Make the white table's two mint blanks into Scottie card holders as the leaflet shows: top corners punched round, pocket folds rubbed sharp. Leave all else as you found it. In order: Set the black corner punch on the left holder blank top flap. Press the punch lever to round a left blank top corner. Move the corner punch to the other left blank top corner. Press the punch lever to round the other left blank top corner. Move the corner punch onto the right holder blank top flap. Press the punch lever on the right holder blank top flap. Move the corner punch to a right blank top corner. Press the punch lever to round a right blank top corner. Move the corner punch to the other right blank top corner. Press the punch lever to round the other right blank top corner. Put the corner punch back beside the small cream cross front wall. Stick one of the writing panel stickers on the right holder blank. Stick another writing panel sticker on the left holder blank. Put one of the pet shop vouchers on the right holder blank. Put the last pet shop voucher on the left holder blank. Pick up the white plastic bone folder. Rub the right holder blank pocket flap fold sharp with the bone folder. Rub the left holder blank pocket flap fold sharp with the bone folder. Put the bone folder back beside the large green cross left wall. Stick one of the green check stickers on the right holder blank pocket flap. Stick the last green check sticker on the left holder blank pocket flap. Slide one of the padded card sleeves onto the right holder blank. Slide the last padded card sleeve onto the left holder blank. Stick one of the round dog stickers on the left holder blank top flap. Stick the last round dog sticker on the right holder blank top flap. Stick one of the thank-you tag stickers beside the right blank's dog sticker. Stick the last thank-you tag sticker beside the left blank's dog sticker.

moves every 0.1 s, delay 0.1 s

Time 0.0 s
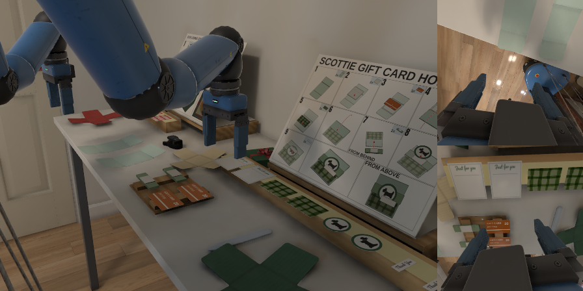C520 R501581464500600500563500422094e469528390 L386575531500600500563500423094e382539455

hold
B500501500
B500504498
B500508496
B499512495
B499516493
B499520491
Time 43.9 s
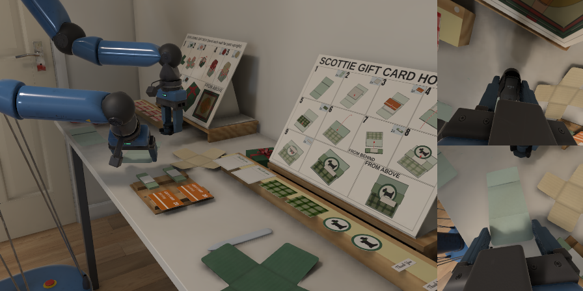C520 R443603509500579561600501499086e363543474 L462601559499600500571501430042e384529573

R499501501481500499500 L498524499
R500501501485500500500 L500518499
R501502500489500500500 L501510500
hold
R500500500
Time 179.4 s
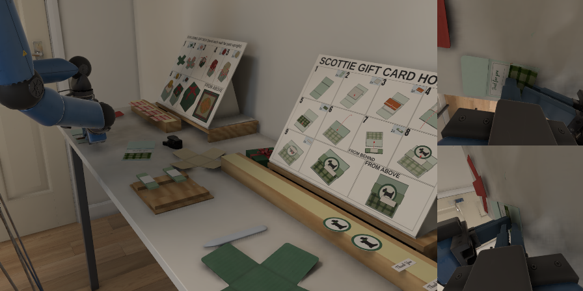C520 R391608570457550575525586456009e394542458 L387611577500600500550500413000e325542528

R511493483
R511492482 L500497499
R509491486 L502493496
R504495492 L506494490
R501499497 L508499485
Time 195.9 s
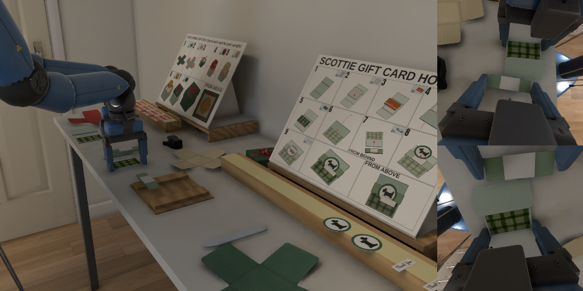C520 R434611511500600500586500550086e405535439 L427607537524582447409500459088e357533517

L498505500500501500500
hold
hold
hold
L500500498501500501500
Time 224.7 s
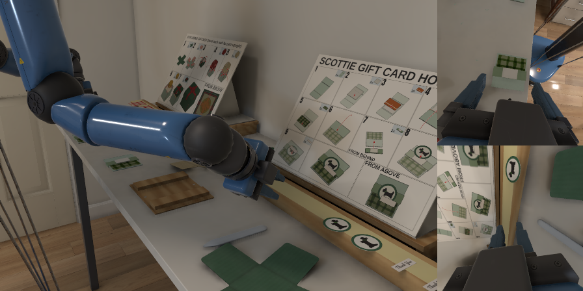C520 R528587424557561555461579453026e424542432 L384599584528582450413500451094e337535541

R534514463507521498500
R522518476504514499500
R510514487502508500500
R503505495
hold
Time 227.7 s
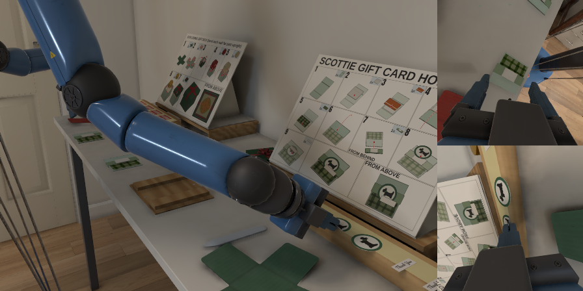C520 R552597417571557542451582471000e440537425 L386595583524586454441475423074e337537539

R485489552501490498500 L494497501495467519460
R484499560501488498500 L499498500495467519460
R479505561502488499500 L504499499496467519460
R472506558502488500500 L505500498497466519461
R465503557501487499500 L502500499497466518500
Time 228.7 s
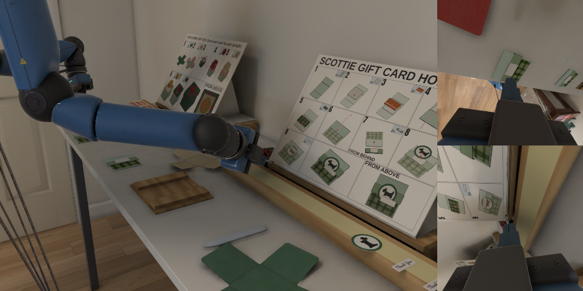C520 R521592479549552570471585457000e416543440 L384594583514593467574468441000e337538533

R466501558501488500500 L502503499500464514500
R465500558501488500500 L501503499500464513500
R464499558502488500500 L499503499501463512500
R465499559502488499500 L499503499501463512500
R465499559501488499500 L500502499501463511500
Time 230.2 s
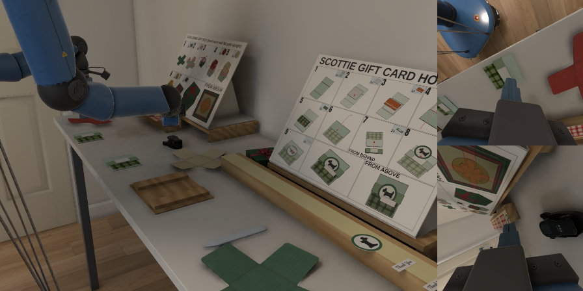C520 R458593570493548587505587452000e418542455 L385596582502600493506507600000e335541523

R434500516500488500500 L500498499504463503500
R432500512501488500500 L500499499504469502500
R432499510501488501500 L500499499503478501500
R432499506501487501500 L500499500501489500500
R433501502501487501500
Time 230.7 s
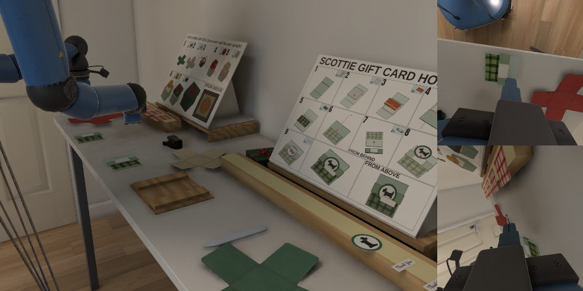C520 R421593578473548584515588455000e413543455 L385596582500600500452500588000e334542520

R435507498500488500500 L500500500
R440513495500490500500 L500500500500500500500
R455519495500492501500
R472520496500494501500
R487513498
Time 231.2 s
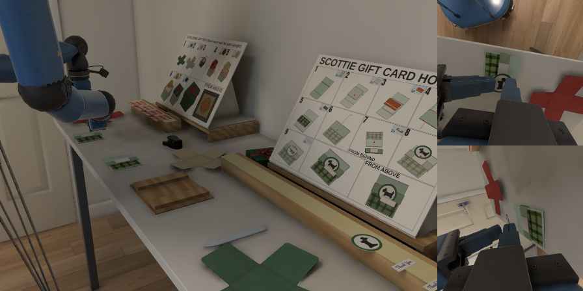C520 R390599576458547577523588458000e409543456 L385596582500600500451500587000e334542520

hold
hold
hold
hold
hold
L500499499
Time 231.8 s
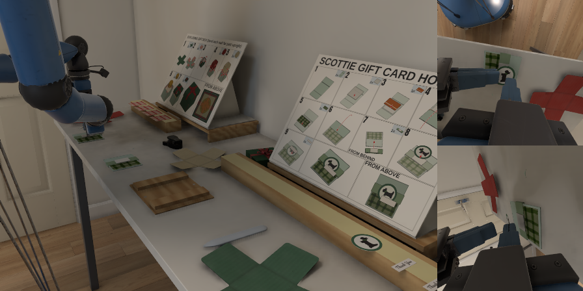C520 R388602576457547577523588459000e409542457 L385596582500600500451500587000e334542520

hold
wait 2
R500503498 L499506500
R500506497 L499513500
R501509497500499500500 L499519499500499500500
R501510498 L500523499
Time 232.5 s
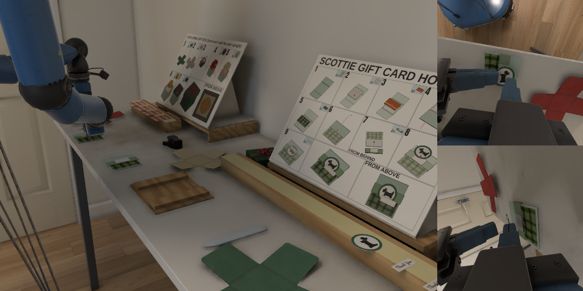C520 R388603575457547577523588459000e409542457 L385598582500600500451500587000e334542520

R500508499 L500523500
R500505499 L500519500
L500513500
R500500500 L500507500
R499499501
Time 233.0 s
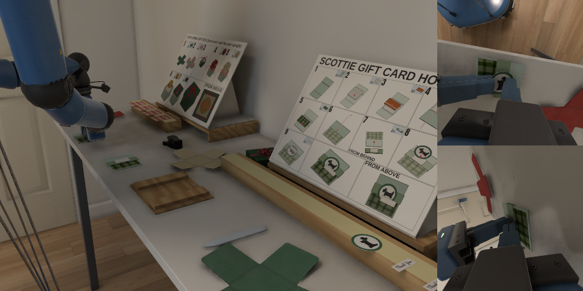C520 R389606575456547576523588459000e409542459 L384609581500600500450500587000e334542520

R499498501500500500510
R499498501500500500509 L500502500
hold
hold
R500500499
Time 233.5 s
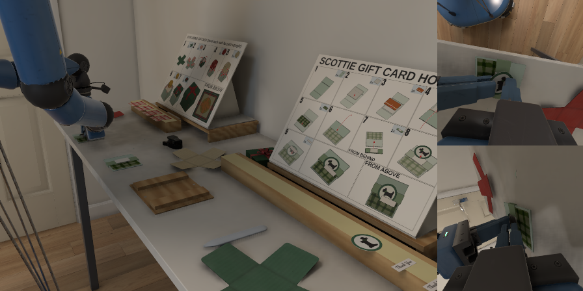C520 R388606575456547577524588459009e409542459 L385610582500600500450500587000e334542520

R502499498
R504498495
R507495488
R511493482 L500501500
R511492482 L500498499
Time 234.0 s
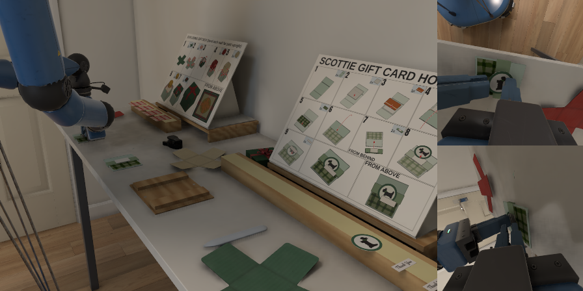C520 R389605573456547576523588459009e409543455 L385610582500600500450500587000e334542520

R509491486 L501494496
R504494492 L505495491
L507499487
L505504490
L502507496
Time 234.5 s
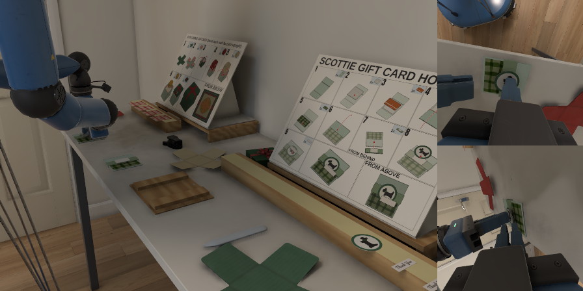C520 R394602566456547577523588459009e409544447 L387608578500600500450500587000e334542519

L500506499
hold
hold
hold
hold
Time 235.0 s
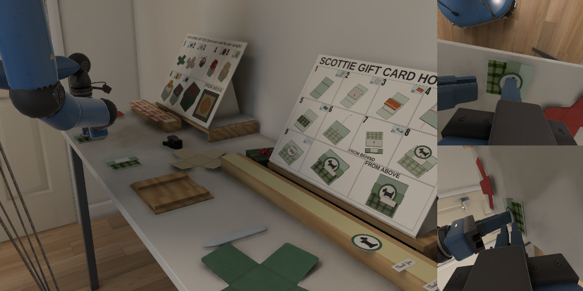C520 R393601565456547577523588459009e409544447 L387609577500600501450499587000e334542519

R501500501
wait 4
L500507499
L500509499
L500510499
R501501501 L500511500
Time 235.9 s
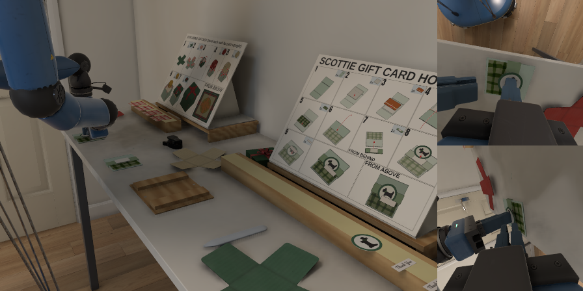C520 R394601565456547577524588459009e409544447 L387609577500600501450500587000e334542519

hold
R501501502500500500500
hold
R501501502
hold
hold
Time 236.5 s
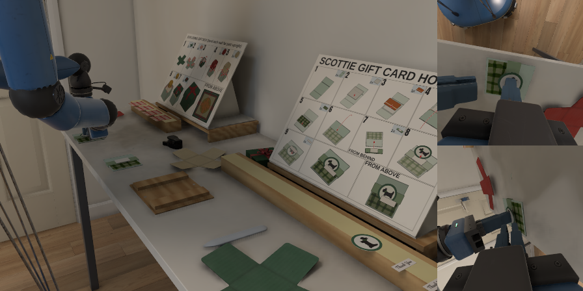C520 R394601565456547577524588460009e409544447 L387609577500600500450500587000e334542519

hold
hold
L500509499
L500507499
L500505499
L500502499
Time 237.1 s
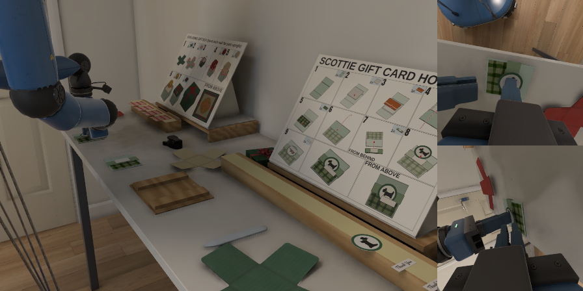C520 R394602566456547577524588459009e409544448 L387609577500600500450500587000e334542519

L500500499
L500499500
L500498500
L500499500
L500502500
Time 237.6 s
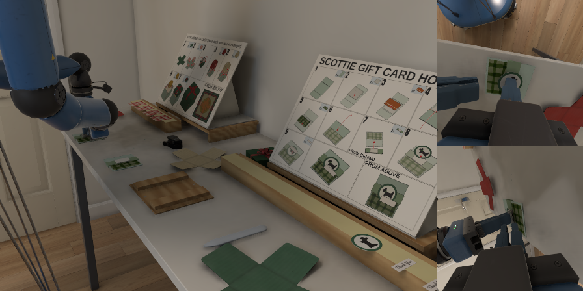C520 R394602566456547577524588459009e409544447 L387608577500600500450500587000e334542518

L500504500
L500504500
L500506500
hold
L499507500
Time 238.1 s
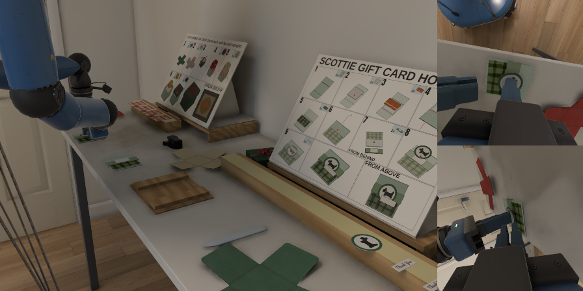C520 R394601565456547577524588459009e409544447 L387609577500600500450500587000e334542519

hold
hold
L500508500
L500509501
L500511501
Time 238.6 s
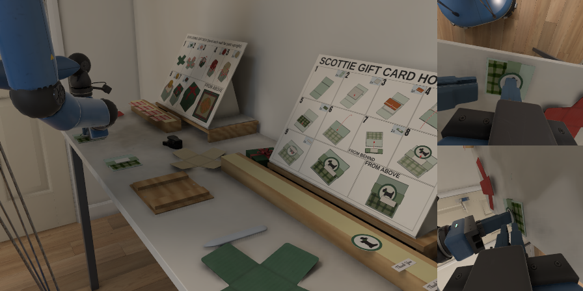C520 R394601565456547577524588459009e409544448 L387609577500600500450500587000e334542519

L500513502
L501514502
L501515502
hold
hold
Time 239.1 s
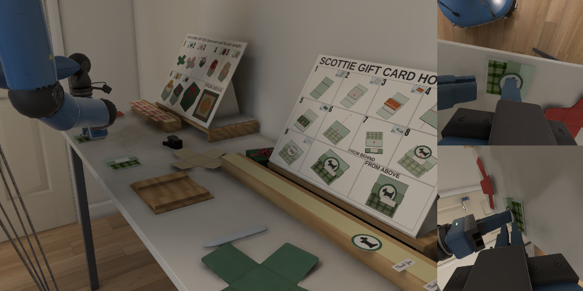C520 R393601565456547577524588460009e409544448 L387609577500600500450500587000e334542519

hold
L501516502
L501518502
L501519503
L501520503
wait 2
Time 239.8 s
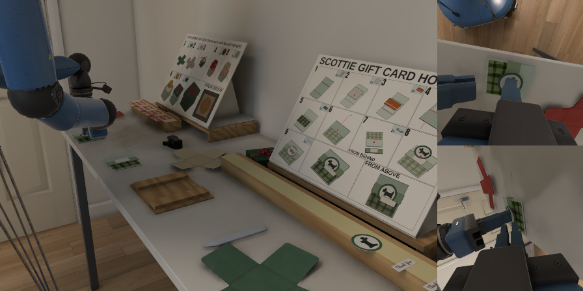C520 R393601565456547577524588460009e409544448 L387609577500600500450500587000e334542520

hold
L501518502
L501515502
L500510501
L500506501
R501502503 L500503500
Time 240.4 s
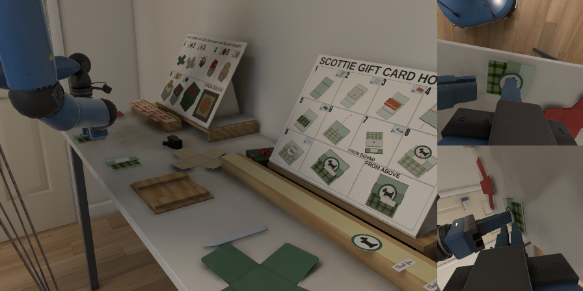C520 R394601565456547577524588460009e409544448 L387609577500600500450500587000e334542519

R500503503499500500500 L499501501
R498504503498500499500 L496498505
R497506504 L494497510
R497506505498500499500 L496501508
R498506505498500498500 L498507503
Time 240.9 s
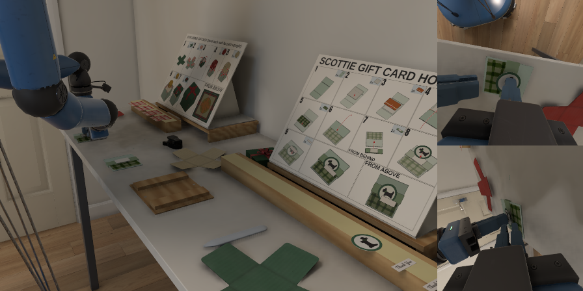C520 R393603567457549576524587458009e409544450 L386608579500600500450500587000e334542519

R498507504498500498500 L500506500
R498506504498500499500
R499505504
R499504503499501500500
hold
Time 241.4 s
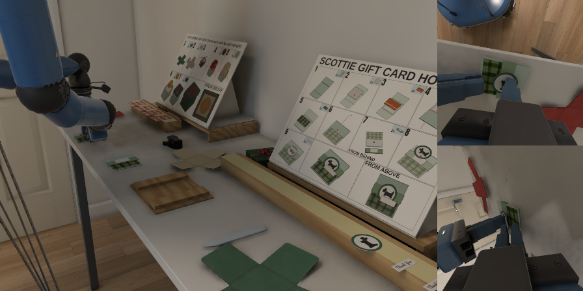C520 R392607569458552574526585455009e409543454 L385609580500600500450500587000e334542520

R500501500
hold
hold
R500501503
R498501505500501500500
R496501507500503500500
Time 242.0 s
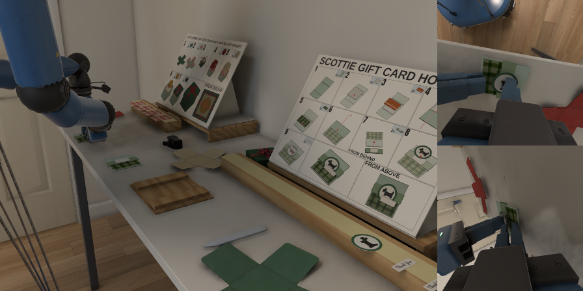C520 R392607570458553574526585454009e409543454 L385609580500600500450500587000e334542520

R495501507500503500500
R496501507500502500500
R497501507
R498500506
R499500504
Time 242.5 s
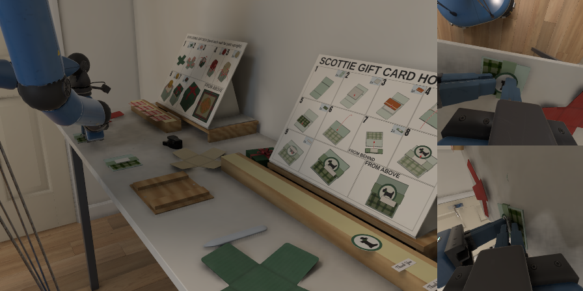C520 R389608574461553576524585453009e409542457 L385609580500600500450500587000e334542520

R499501502
hold
hold
R501500500499500500491
hold
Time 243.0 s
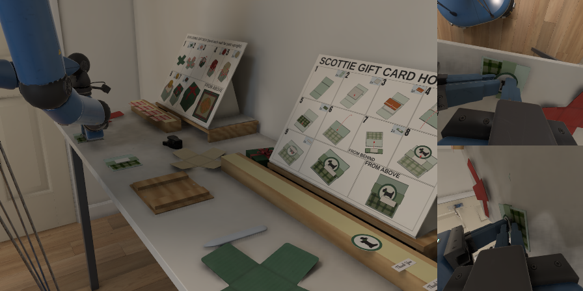C520 R389608575461553576524585453009e409542458 L385609580500600500450500587000e334542520

R500500500500500500500
hold
hold
hold
hold
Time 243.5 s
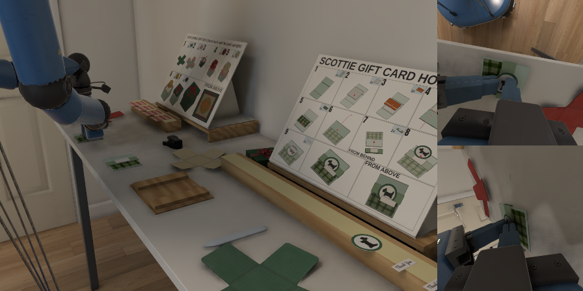C520 R389607575461553576524585453000e409542458 L385609580500600500450500587000e334542520

hold
R501502500
hold
R501503500
R501504500
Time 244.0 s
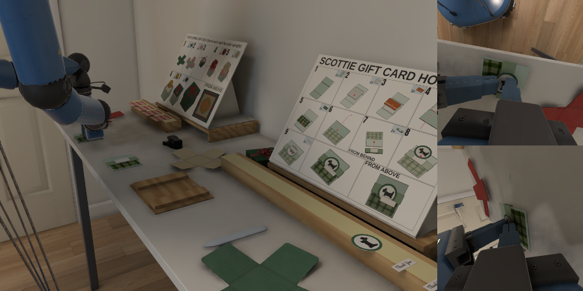C520 R389607575461552576524585454000e409542458 L385609580500600500450500587000e334542520

hold
R501505500
hold
hold
R501504500 L500498499
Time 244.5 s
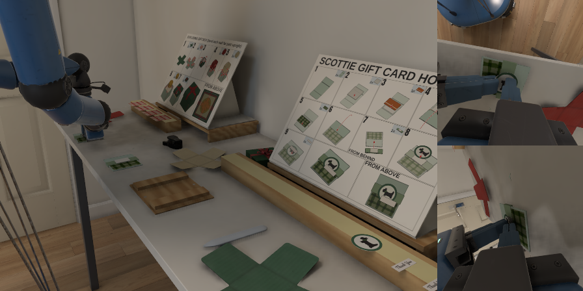C520 R389607575461552576524586454000e409542459 L385609580500600501450500587000e334542520

L499493499
R501503500 L497493498500501500500
R501502500 L492497495500502500500
R500501500 L486500492500502500500
R500501500 L483500490500502500500
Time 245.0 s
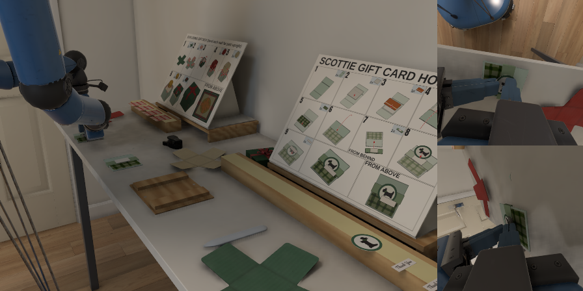C520 R389607575461552576524585454000e409542458 L383607579500600500452500587000e332543518

L485500490500502500500
L489501493500502500500
L495503497
L499505499
L500506500
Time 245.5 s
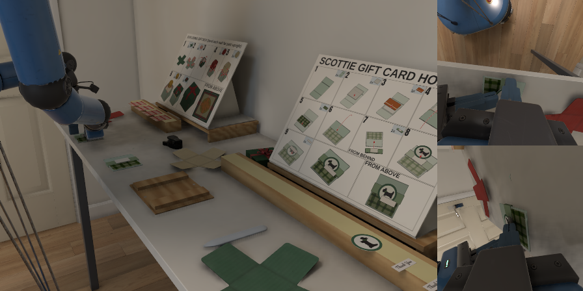C520 R389607575461553576524585453000e409542458 L377608575500600500454500589000e327544512

L500508500
L500507500
L500505500
R500500500
hold
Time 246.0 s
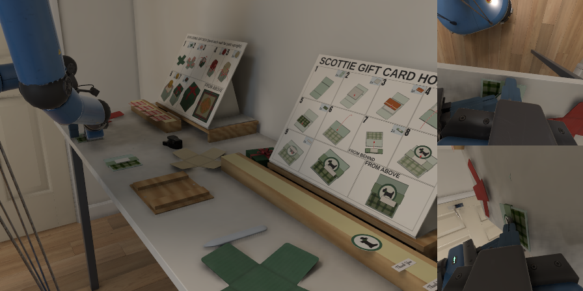C520 R389607575461553576524585453000e409542458 L377610575500600501454500589000e327543512

R500499501
R500498502 L500504500
R500498502
R500498501
R500498501
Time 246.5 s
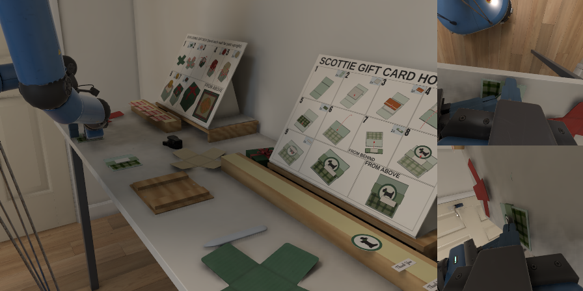C520 R389607575461553576524585453000e409542458 L377610575500600501454500589000e327543512

hold
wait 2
L500502500
R501501501501500500500 L500499500
R501502500 L500495500
R501503499501501501500 L500491500
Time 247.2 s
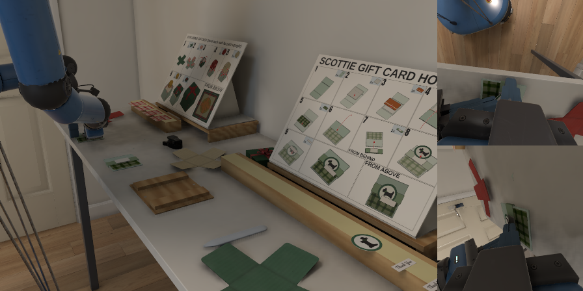C520 R389606575461553576524585453000e409542458 L377610575500600501454500589000e327544512

R500504499501501501500 L500491500
R500503499 L501493500
R500502500501500500500 L504497503
L509499506
R500501500501500500500 L514500510
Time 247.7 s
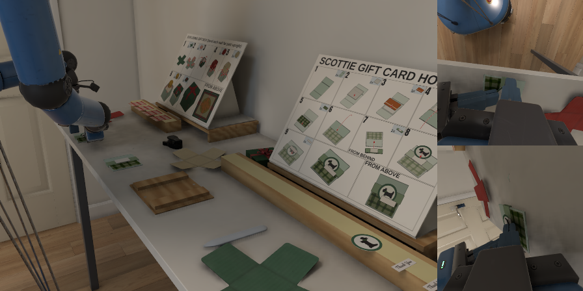C520 R389608575461551577523586455000e409542459 L378607575500600501454500589000e328543513

L518501512
L516501511500501500500
L511500507
L505501504
L501503501
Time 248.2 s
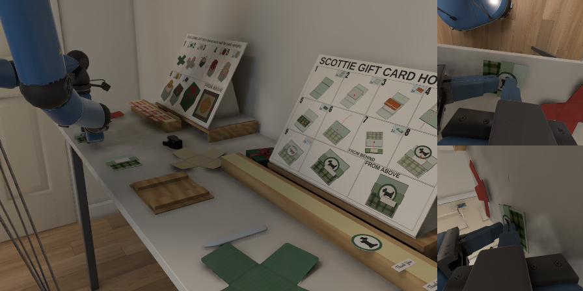C520 R389608575461550578523587456000e409542458 L385607580500600500455500589000e334542520

L500505500
L500506500
L500505500
L500504500
hold
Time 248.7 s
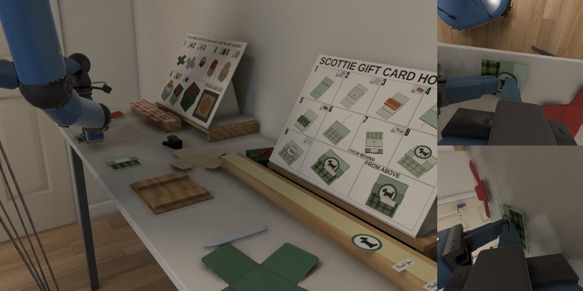C520 R389608575461550578523587456000e409542458 L386609581500600500455500589000e334542520

hold
R500501500500500500510
R500501500500500500507
hold
hold
